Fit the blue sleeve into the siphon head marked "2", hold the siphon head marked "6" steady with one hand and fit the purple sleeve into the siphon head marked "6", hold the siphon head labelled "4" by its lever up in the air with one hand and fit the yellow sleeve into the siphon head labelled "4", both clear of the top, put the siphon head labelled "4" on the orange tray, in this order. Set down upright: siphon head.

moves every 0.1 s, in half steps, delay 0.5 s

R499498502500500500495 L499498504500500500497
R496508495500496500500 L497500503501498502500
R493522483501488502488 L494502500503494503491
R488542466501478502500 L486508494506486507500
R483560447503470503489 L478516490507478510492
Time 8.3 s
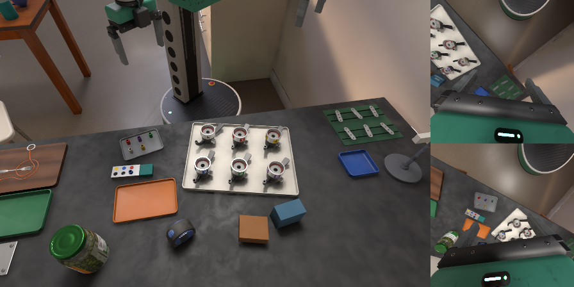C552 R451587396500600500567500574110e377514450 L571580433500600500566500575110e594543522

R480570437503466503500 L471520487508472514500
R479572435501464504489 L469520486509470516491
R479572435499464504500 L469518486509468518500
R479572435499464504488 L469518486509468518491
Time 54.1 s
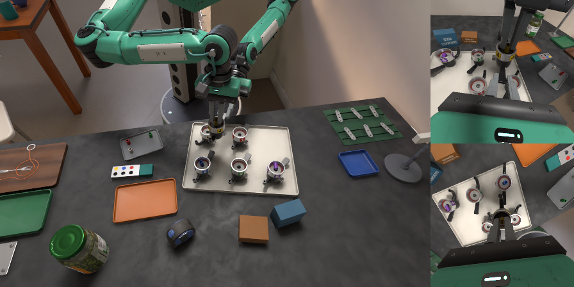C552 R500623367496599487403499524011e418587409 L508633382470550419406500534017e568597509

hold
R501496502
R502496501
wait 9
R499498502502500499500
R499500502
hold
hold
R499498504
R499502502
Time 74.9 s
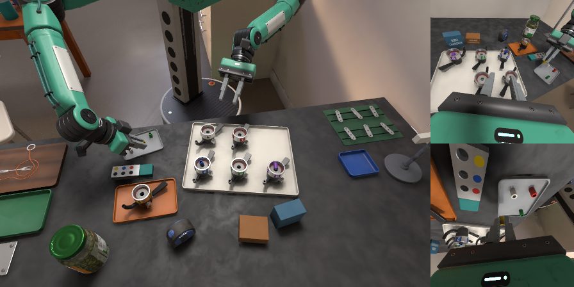C552 R442649367552576537442500582011e383565425 L512626391470550419406500534034e578597514

R499514504
hold
hold
hold
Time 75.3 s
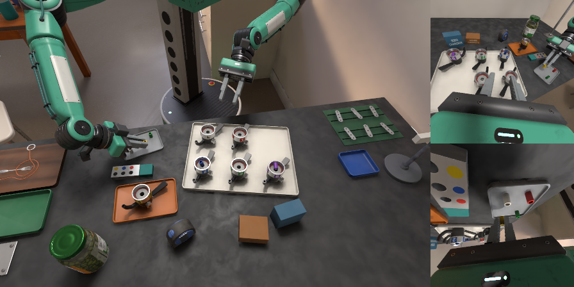C552 R441653369558571540443500582011e383568424 L512626391470550419406500534034e578597514

hold
hold
hold
hold
hold
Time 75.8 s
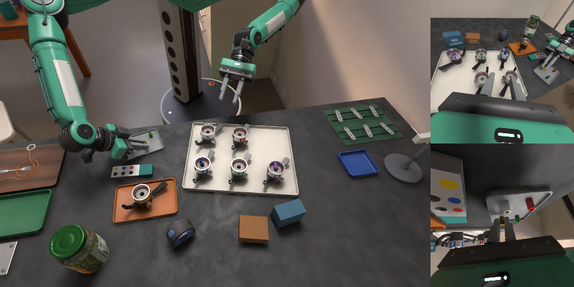C552 R441655370558571540443500582011e384569424 L512626391470550419406500534034e578597514

R501498502
hold
hold
R499498502
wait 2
R501500502
R501504502
R501506502
R499508504
hold
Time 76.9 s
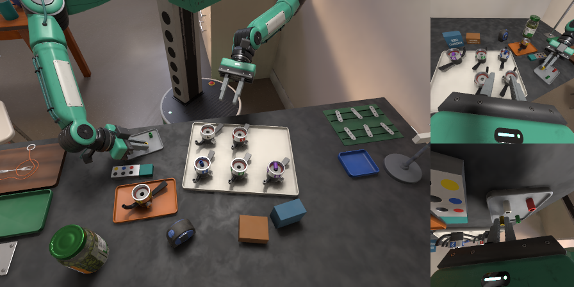C552 R441655370558571540443500582011e384569424 L512626391470550419406500534034e578597514

R499500504500500500513
hold
hold
hold
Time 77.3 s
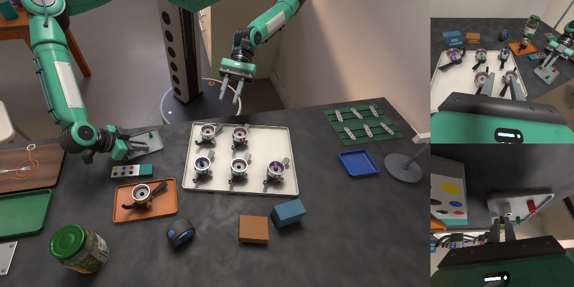C552 R441657369558571540443500582011e384570424 L512626391470550419406500534034e578597514

hold
hold
R501478502
R501460502
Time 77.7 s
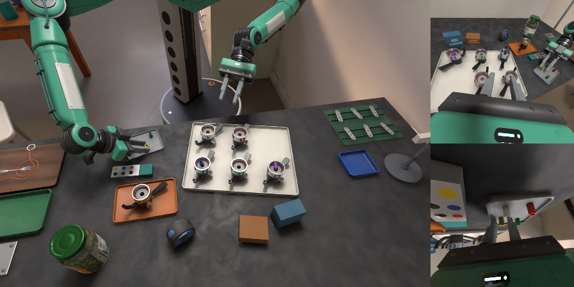C552 R441657370558571540443500582024e384570424 L512626391470550419406500534034e578597514

R502452499497506503500
R508458498496512507500
R528464488493520510500
R550470477490528515500
R563474473490532517500
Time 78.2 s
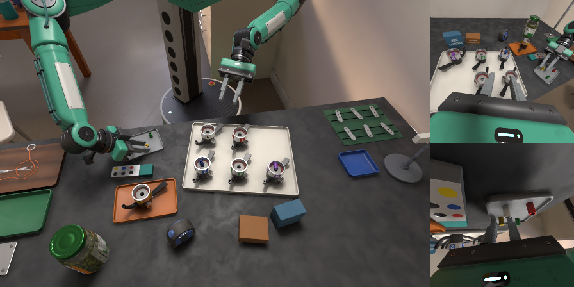C552 R441655369558571540443500582024e383568424 L512626391470550419406500534034e578597514

R569478472493532519500
R571480471493532519500
R571480471493532519491
R571480471493532519500
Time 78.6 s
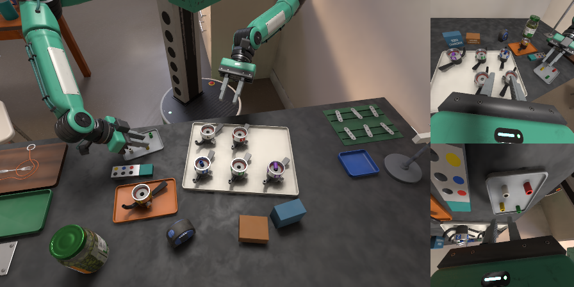C552 R447646366557577528455500589024e381561426 L512626391471550419406500534034e578597514

R570480469495532518500
R571480471497534520500e546558472
R569480472497534520500e556556469
R569478472497532520500e567554466
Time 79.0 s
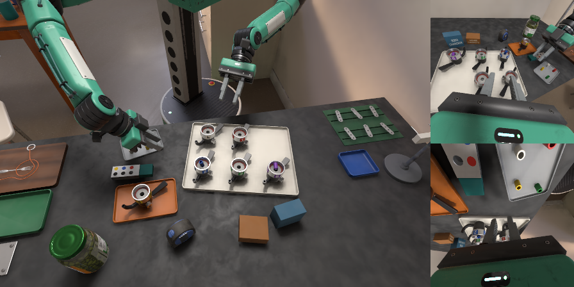C552 R462642360550586512477499597015e383564424 L512626391470550419406500534034e578597514

R565482473500532521500
R554490478502530520500 L499496502
R542504486503528516500
R523518493501522512500
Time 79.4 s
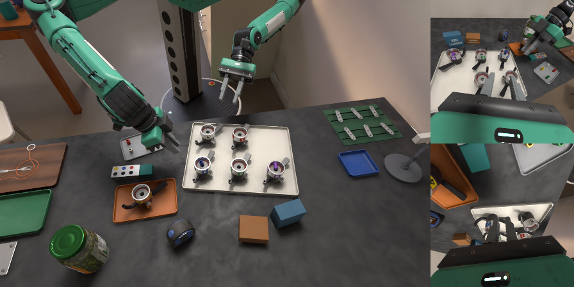C552 R476639353538592500502500600015e391575419 L512626391470550419406500534034e578597514

R506524500500514508500
R501522502499506504500
R499518502
R499510502500500500500
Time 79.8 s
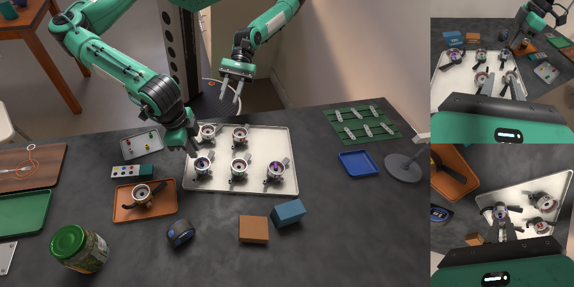C552 R487637347525597495521499598015e406584413 L512626391470550419406500534034e578597514

hold
hold
hold
hold
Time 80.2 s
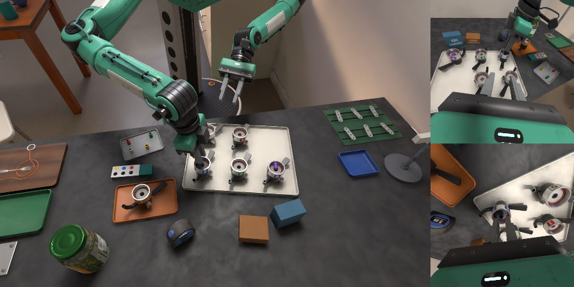C552 R489643347520598494530500595015e409587412 L512626391471550419406500534034e578597514

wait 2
R500500500501504502500
R500502500501506504500
R500504500501506502500
R501504502
R501506502
R501506504
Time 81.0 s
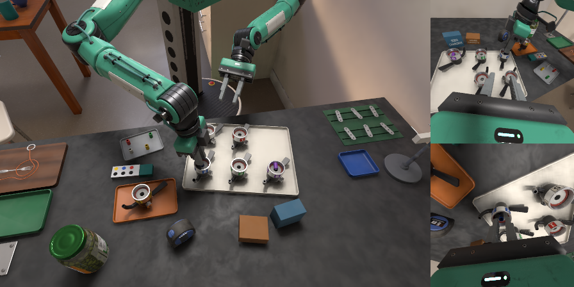C552 R489644346519598494531500595015e409587412 L512626391470550419406500534034e578597514

R501504504
hold
R499502504501500502500
R499502504501500502485
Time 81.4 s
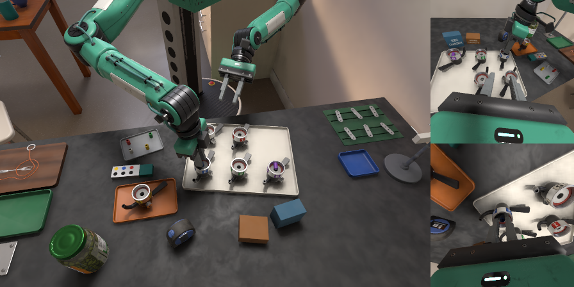C552 R489645346518598494534500594015e410588412 L512626391470550419406500534034e578597514

hold
hold
hold
R499498502
